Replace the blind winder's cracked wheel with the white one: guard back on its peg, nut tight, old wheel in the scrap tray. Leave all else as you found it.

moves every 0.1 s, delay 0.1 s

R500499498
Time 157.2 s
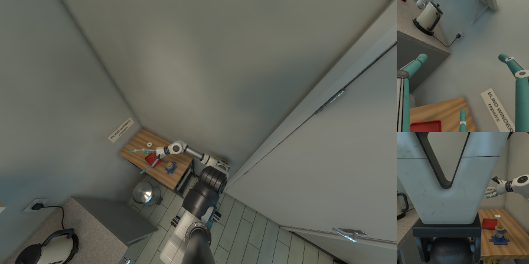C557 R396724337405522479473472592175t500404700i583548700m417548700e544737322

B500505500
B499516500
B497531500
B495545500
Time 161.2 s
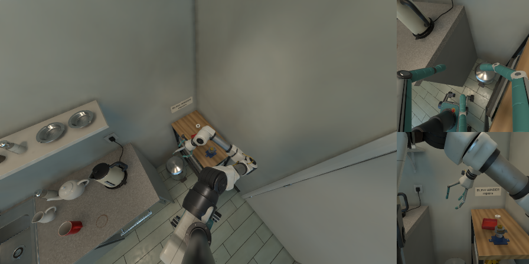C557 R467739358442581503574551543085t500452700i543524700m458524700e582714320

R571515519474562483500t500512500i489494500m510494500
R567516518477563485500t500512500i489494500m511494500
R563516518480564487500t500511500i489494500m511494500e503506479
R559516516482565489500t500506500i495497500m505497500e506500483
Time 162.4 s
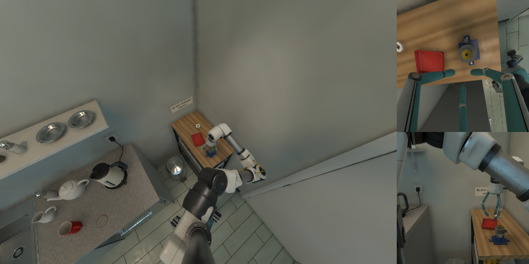C557 R523755374491599513480511403041t500473699i523513700m477513700e591710306

R524512508493566501500e501498503
R520512507493566501500e502497505
R516511506494566502500e502494508
R512510504494562502500e499498508
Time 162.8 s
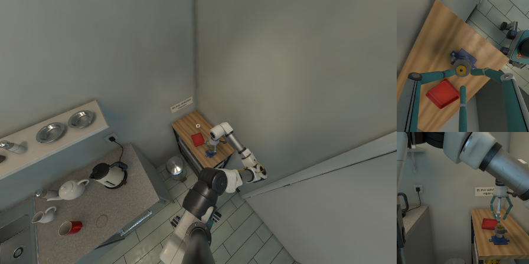C557 R532759376498600509421504439041t500473699i523513700m477513700e592709306

R509509503494557502500e501495509
R505507502495548501500e498499508
R503505501496539501500e499496508
R501503501497528500500e501494508
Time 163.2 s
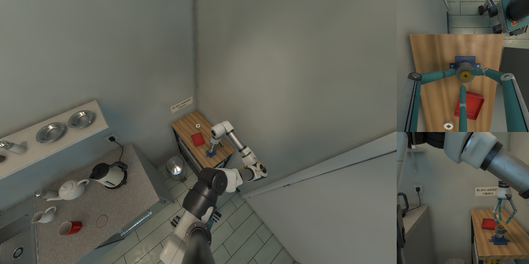C557 R535762377500600503400500495041t500473699i523513700m477513700e592708308

R500502500498519500500e503492507
R499501499498511500500
R499500499
hold
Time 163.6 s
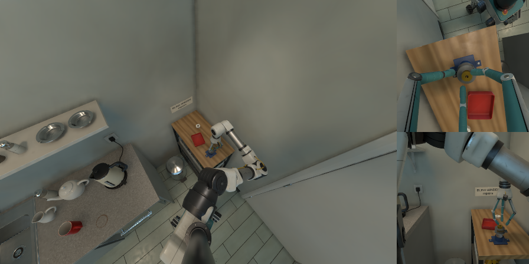C557 R535764377500600500401500517041t500473699i523513700m477513700e593706310

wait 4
R498498499
hold
hold
hold
R494500500
R489502501501499500500
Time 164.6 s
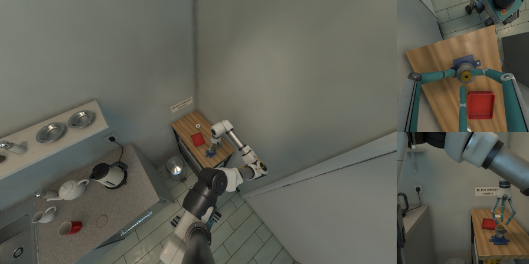C557 R535763377500600500402500517041t500473699i523513700m477513700e593706310

R489510502
R491517501
R496519500
R498518499
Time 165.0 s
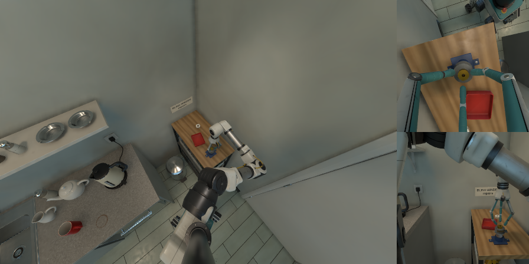C557 R532766378500600500401500517041t500473699i523513700m477513700e592707312

hold
R499506499
hold
hold
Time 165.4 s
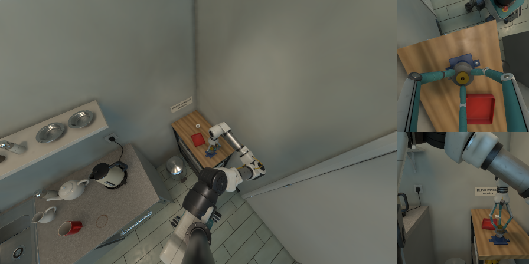C557 R532771378500600500401500517041t500473699i523513700m477513700e591708311

hold
Rt500503500i497498500m503498500
Rt500505500i495497500m505497500
Rt500505500
Rt500505500i495497500m505497500
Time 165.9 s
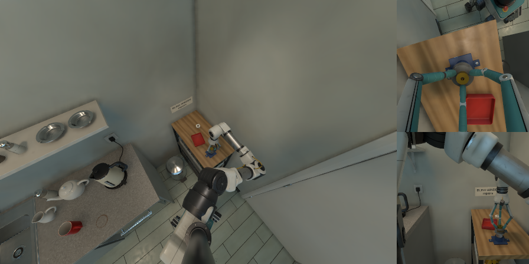C557 R532771378500600500401500517033t500477699i520511700m480511700e591708311

Rt500505500i495497500m505497500
Rt500505500i495497500m505497500
Rt500501499i498499499m502499499
Rt500506497i491495496m509495496
Rt500512495i484491493m517490493
Rt500516495i480489492m521488492
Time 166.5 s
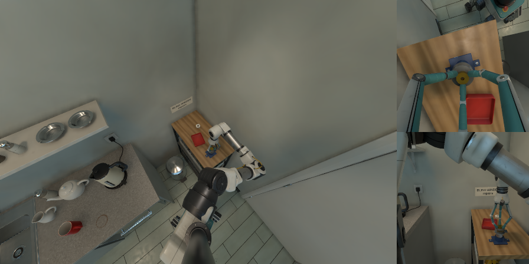C557 R532771378500600500401500517026t500480699i516509700m483510700e591708311

R499498499500496500500t500513497i484491494m517490494
R499498499500478500500t500510498i487492496m514492495
R499498499500457500500
R499498499500441500500t500510497
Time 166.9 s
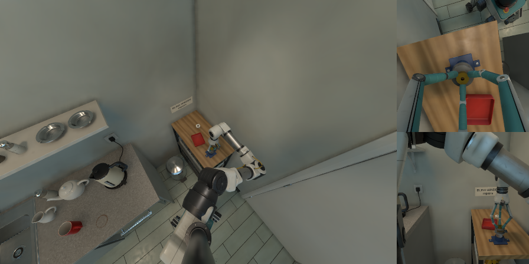C557 R532771378500600500401500511024t500481699i515509699m483509699e591708311

R499498499500433500500i487492495
R499498500500430500500e509479510
R499498500500428500500e503491505
R499498499500428500500e501496503
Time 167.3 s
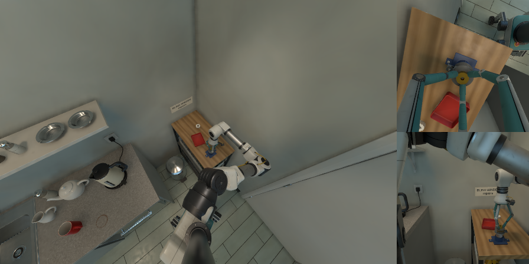C557 R532771378500600500415500447024t500481699i515509699m484509699e596698315

R499498499501428500500e499501501
R499498499501428500500t500512496i485490494m516491494e500498502
R499498499501428500500t500510497i487491495m514493495e499500501
R498498499500428500500t500512496i485490494m516491494e499501501
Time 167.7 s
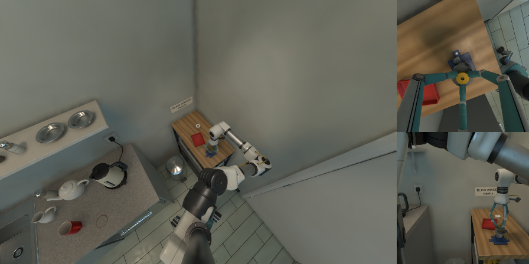C557 R532771378500600500478500403024t500481699i515509699m484509699e596698315

R498498499500428500500t500510497i487492495m514493495e500499502
R498498499500428500500e498502501
R499498499500428500500t500511497i484490494m516491495e500499502
R499498499501428500500t500513496i482489493m518490493e499500501
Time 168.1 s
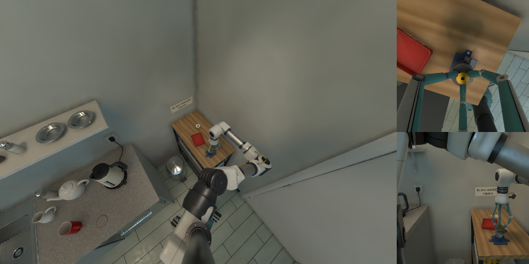C557 R532771378500600500553500415024t500481699i516509700m484510699e596698315

R499498499501428500500t500514496i480488492m519488493e499501501
R499498499501428500500t500512496i483490493m516490493e499499502
R499498499500428499500t500509497i486491495m514492495e499502501
R499497498500428499500i487491495e500499502
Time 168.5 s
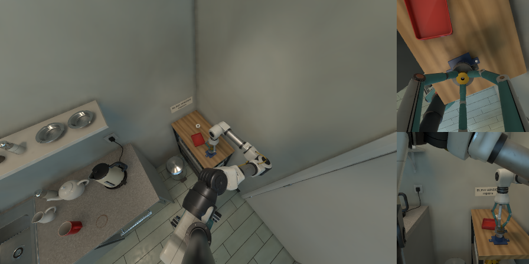C557 R532771378500600501597501477024t500482699i515509699m484509699e596698315

R499497498500428499500e499500501
R499497498500428500500e499500501
R499498499500428500500t500511497i485491494e500498502
R499498499500428500500t500512497i483490494m516490494e499502501
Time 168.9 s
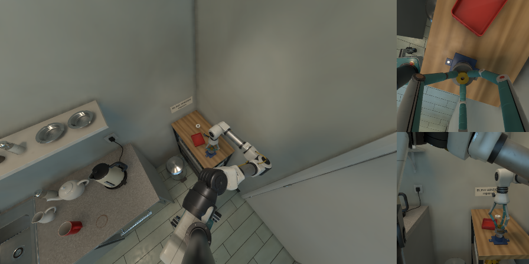C557 R532771378500600501585500552024t500481699i516509700m484509699e596698314

R499497499500428500500t500514496i481489492m519489493e500499502
R499497499500428500500t500510497i486491494m514492495e499501501
R500497499500432500500i487491495
R500498499500450500500e502491505
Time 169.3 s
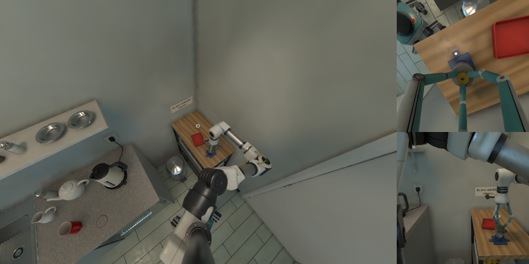C557 R532771378500600500524500597024t500481699i515509699m484509700e596697315

R500498499500471499500
Rt500511497i486491494m515492494
Rt500510497m514492495
hold
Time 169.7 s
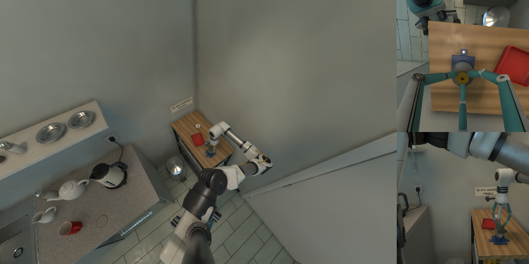C557 R532771378500600500481500598024t500481699i515509699m484509699e597695316

hold
Rt500507498i490494496m510494496
Rt500502499i496498499m504498499
Rt500499500i501500500m499500500
Rt500499500i501500500m499501500
Rt500498500i501501500m498501500
Rt500498500i501501500m498501500
Rt500496500i503502500m497502500
Rt500498500
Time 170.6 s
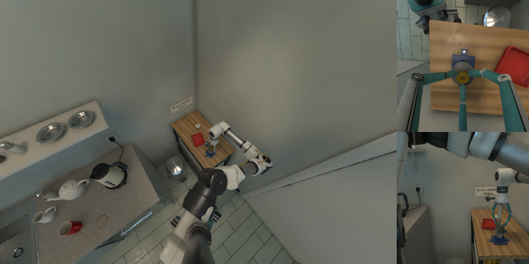C557 R532771378500600500480500598030t500478699i518510700m482511700e597695316

Ri503502500m498501500
hold
R499499499500503500500t500499501
R499499499500522500500m499500500
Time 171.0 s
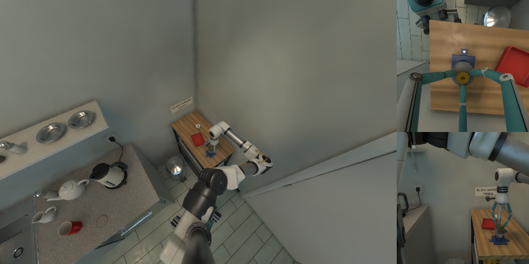C557 R532771378500600500480500598036t500476699i522512700m479512700e597695316

R499499499500544500500e492522491
R499499499500561500500
R499499499501570501500e483537485
R499499499500572500500
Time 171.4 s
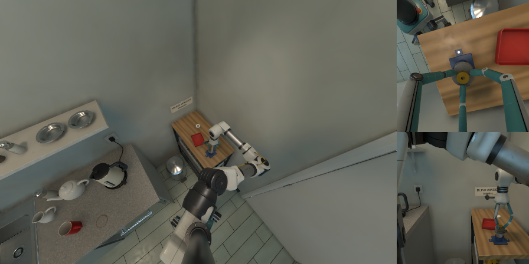C557 R532771378500600500525500597037t500475700i522512700m478512700e595700314

R499499499500574500500e485527490
R498499499500574500500e491514496
R499499499500574500500e493510497
R499499499500574500500e497505499
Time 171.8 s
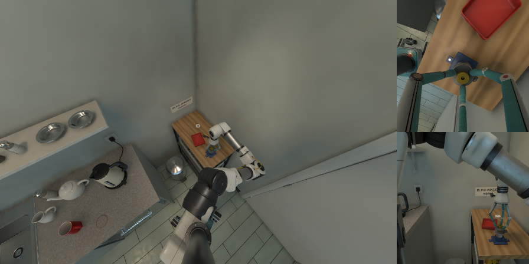C557 R532771378500600500587500549037t500475700i522513700m478512700e590709310

R499499499500574500500e498503500
R499499499500574500500e499501500
R499499499500574500500e499501500
R499499499500574500500e500499501
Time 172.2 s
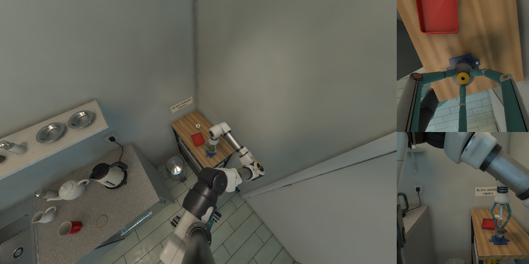C557 R532771378499600500596501472037t500475700i522513700m478512700e590710310

R499499499500574500500e501498502
R499499499500574500500e500499502
R499500499500574500500e500500501
R500499499500575500500e500499502
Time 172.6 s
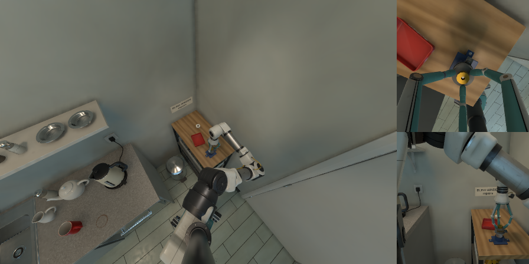C557 R532771378499600500546501411037t500475700i522513700m478512700e590710310

R500499499500575500500e501498502
R500499499500574500500e500499502
R499499499500574500500e499501502
R499499499500574500500e498503501
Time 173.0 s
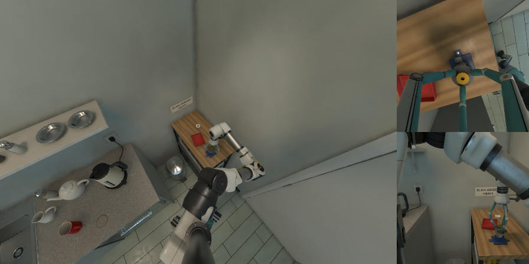C557 R532771378500600501467500405037t500475700i522513700m478512700e590710310

R499499499500574500500e497504500
R499499499500574500500e497503500
R499500499500574500500e499500501
R499500499500575500500e500498502
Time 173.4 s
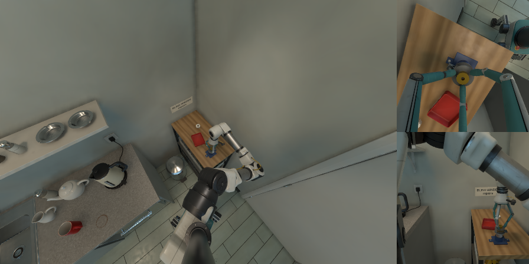C557 R532771378500600501409500458037t500475700i522513700m478512700e589711309

R499500499500571500500e498502501
R499499499500552501500
R499499499500530501500
hold
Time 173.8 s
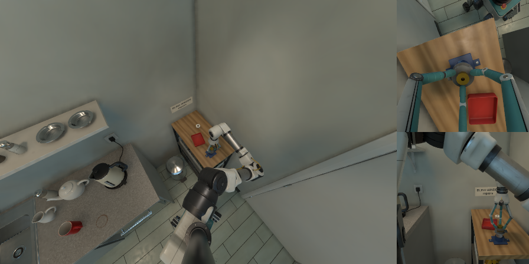C557 R532771378500600501403500526037t500475700i522513700m478512700e589711309

hold
hold
hold
Rt500504500i497498500m503498500
Rt500506500i495497500m505497500
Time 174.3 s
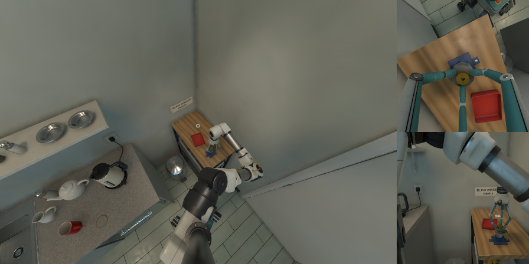C557 R532771378499600501405499533037t500475700i522512700m478512700e588712309

Rt500506500i495497500
Rt500506500i495497500m505497500
Rt500502500i495497500m501500500
Rt500503499i497498499m503498499
Rt500508497i492495497m509495497
